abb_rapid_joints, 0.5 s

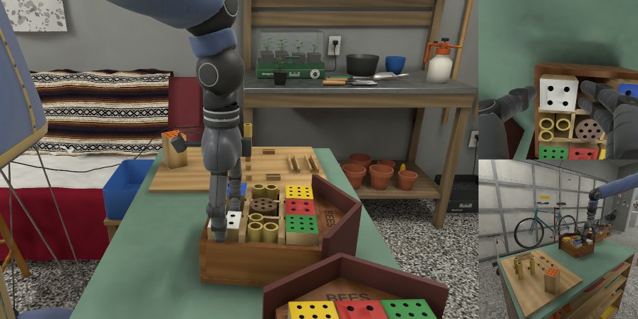R joints 122 49 -129 114 -68 13 67, 698 -341 951, 0 0 -100, 11 99 0, 70, tips 0 -47 176, 15 45 178, -15 46 178. Torso joints 663. Base. Camera 719 -958 1319, 1 92 -38, 100 -1 0
MoveAbsJ [121.7,48.6,-129.5,113.8,-68.4,12.6,66.9], vmax, fine, tool0;
g_MoveTo 70.0;
Set_thumb [0.0,-46.9,176.2];
Set_index [15.2,45.3,177.7];
Set_middle [-15.2,45.9,178.1];
Set_torso [662.5];
Set_base [0.0,0.0,0.0];

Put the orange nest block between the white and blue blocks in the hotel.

MoveAbsJ [124.0,48.4,-127.7,114.5,-70.8,15.0,67.7], vmax, fine, tool0;
g_MoveTo 71.0;
Set_thumb [0.0,-48.0,176.2];
Set_index [15.2,45.7,177.7];
Set_middle [-15.2,46.5,178.1];
